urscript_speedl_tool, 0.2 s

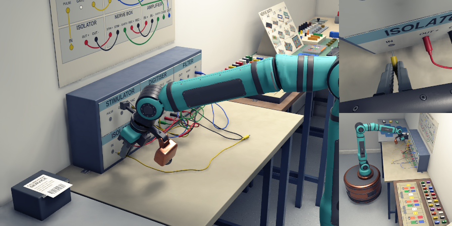R -154 693 1360, -43 87 26, 52 0 85, 10. Camera 760, -1 38 93, 100 2 0

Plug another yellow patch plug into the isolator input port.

speedl(in_tool([0.034, -0.001, 0.020, 0.00, 0.00, 0.00]), a=5)
rq_move(254)
